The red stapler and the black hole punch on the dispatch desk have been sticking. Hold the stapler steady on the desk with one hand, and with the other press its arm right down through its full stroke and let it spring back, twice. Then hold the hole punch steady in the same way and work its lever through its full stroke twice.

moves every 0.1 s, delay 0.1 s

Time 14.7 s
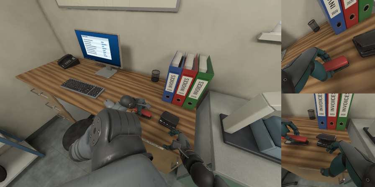C544 R538632299454582534560500580062t515509624i524585626m506586625r490540566l479539560e579577206 L505636342513599495459501409031t514477624i524432625m506432625r490459557l478459552e443603275

L519500452500516500500r500499499l500499499
L519504461500513500500
L515508472499510500500e496496495
L509507484499506500500e495495502
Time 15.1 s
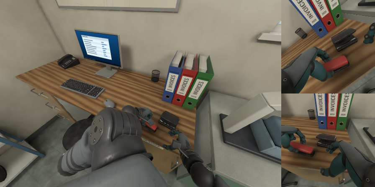C544 R538632299454582534560500580062t515509624i524585626m506586625r490540566l479539560e579577207 L512637327511599493443500418031t515477624i524432625m506432625r490458556l478458551e441602269

L503503494e497498503
hold
R500499498 L499499499500500499500
hold
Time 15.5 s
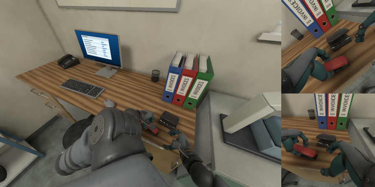C544 R538633299454582534560500580062t515509624i524585626m506586625r490540566l479539560e579577207 L513639324511599492440500420031t515477624i524432625m506432625r490458556l478458551e440600269

hold
hold
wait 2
L500500499
hold
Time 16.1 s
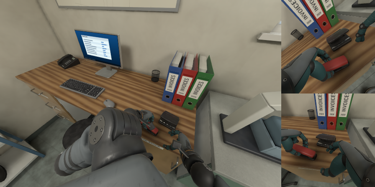C544 R538632299454582534560500580062t515509624i524585626m506586625r490540566l479539560e579577206 L513639324512599492440500420031t515477624i524432625m506432625r490458556l478458551e440600269

hold
R497500502 Lt502484496i498509498m500507497r500499500
R495500506 Lt501493499i499504499m500503499
R493499508 L499500499t500501500i501500500m500499500r500501500
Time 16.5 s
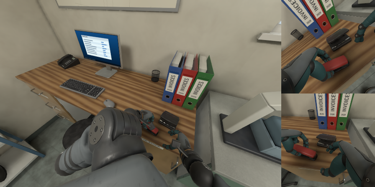C544 R537633301454582534560500580062t515509624i524585626m506586625r490540566l479539560e578577208 L513639324512599492440500420031t515478624i524432625m506432625r490457556l478458551e440600269

R492499509 L499498499t500501500i501499500r500501500
R493499509 L497491500497502499500t500502500i500498500m500498500
R493499509 L495482502495504496500t500502500i500498500m500498500
R492500510 L489477506498504492500t500504500i500496500m500496500
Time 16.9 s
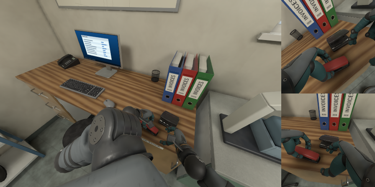C544 R534632304454582534560500580062t515509624i524585626m506586625r490540566l479539560e576578212 L513636325513598488439499421035t514480624i524430625m506429626r490458556l478458551e439600271

R492500510e492508509 L484476508502502490500i500494500m500494500r500500503l500502504
R492499509e491510508 L481481509507498491500t500502500r500501503l500501503
R493499508e491508508 L480488509510496493500i499497500r500501507l501502506
R494500507e492507507 L484494506509497494500t501500500l500500503
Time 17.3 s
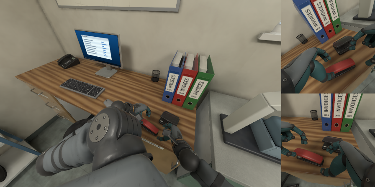C544 R531632310454582534560500580062t515509624i524585626m506586625r490540566l479539560e573581216 L506627330527596496439514422044t514483624i524424625m506423626r490459560l478460554e432590264

R496500505e494507505 L489497505506498495500l500500503
L494498503503499497500r500500502l500500502
R499499500 Lr500500502
Lr500500502
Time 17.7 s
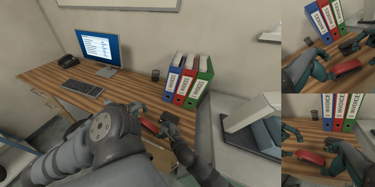C544 R530632312454582534560500580062t515509624i524585626m506586625r490540566l479539560e571582218 L503626332531595502442521422045t515483624i524424625m506423626r490459565l478460558e431588260

Ll501500501
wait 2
R494505503t500505500i500496500m500495500e491510503 L499501498t500495500i500505500m500506500l500501501
R488512507e483520505 L499502499
R485518509t500505500i500496500m500495500e477526505 L500503499t500495500i500505500
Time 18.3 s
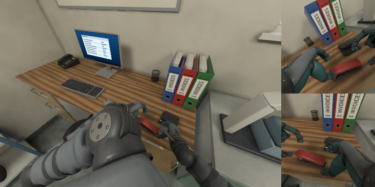C544 R529633312454582534560500580060t515509624i524585626m506585625r490540566l479539560e570584218 L503626331531595502442521422043t515482624i524424625m506424626r490459566l479460559e431588260

R486520509t500504500i500495500m500495500e474528504 L500503499t500496500i500505500m500506500
R491519506t500504500i500495500m500495500e477524501 L500503499t500496500i500505500m500506500
R495516502t500504500i500495500m500495500e482518499 L500503498t500496500i500505500m500506500
R498509500t500504500i500494500m500495500 L500502498t500496500i500505500m500506500
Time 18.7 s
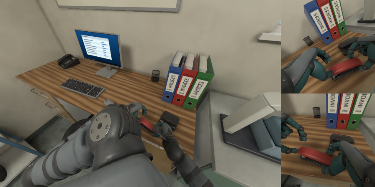C544 R524642316454582534560500580048t515515624i524578626m506578625r490540566l479539560e560595219 L503628332531595502442521421030t515477624i524432625m506432626r490459566l479461560e432589260

R499502499t500504500i500494500m500495500 L500502498t500495500i500505500m500506500
Rt500504500i500494500m500495500 L500503499t500495500i500505500m500506500
Rt500504500i500494500m500495500 L499503499t500495500i500505500m500506500
Rt500504500i500494500m500495500 L499503499t500495500i500505500m500506500
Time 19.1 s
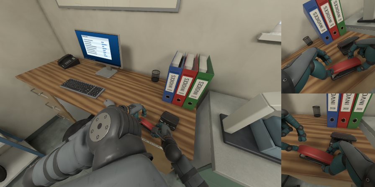C544 R523644317454582534560500580037t515520624i524571626m506572625r490540566l479539560e558598219 L503629331531595502442521422018t515471625i524438626m506440626r490459566l479461560e433589260

Rt500504500i500494500m500495500 L500503498t499495500i500505500m500506500
R499500499t499504500i500499500m500495500 Lt499495500i500506500m500506500
R499501498t499504500m500495500e495505499 Lt500495500i500506500
R499501498t499500500m500495500 L499499499t500495500i500506500
